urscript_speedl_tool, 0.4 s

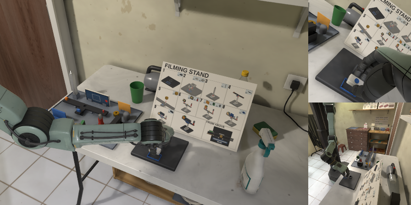R 20 791 711, -6 100 7, 42 -4 91, 20, tips 19 38 148, 31 77 149, 8 76 149, -14 52 67. Camera 862, 1 62 79, 100 -2 0

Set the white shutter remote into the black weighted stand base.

speedl(in_tool([-0.003, -0.003, 0.048, -0.04, -0.02, -0.03]), a=5)
rq_move(245)
set_thumb([0.000, 0.000, 0.000])
set_index([0.000, 0.000, 0.000])
set_middle([0.000, 0.000, 0.000])
set_ring([0.000, 0.000, 0.000])
